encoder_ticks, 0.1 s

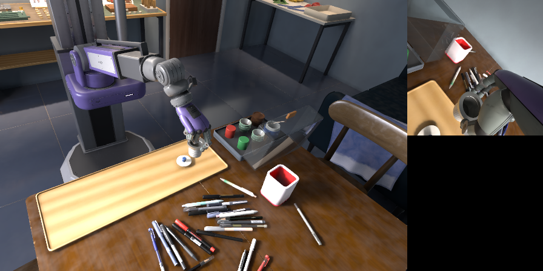R joints -8 107 136 5 -70 -9, 736 131 154, -1 -1 -100, 96 29 -1, 51, tips 15 13 122, 24 79 123, 6 79 123, -8 29 65, -17 31 56. Torso joints 429. Base. Camera 1216 -217 682, -61 47 -64, 54 84 10
1954,3263,136,2106,1247,1950,51,15,13,122,24,79,123,6,79,123,-8,29,65,-17,31,56,429,0,0,2048

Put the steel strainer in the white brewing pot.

1888,3259,143,2073,1258,2006,36,16,27,120,23,70,122,6,72,121,-9,29,63,-16,31,57,429,0,0,2048
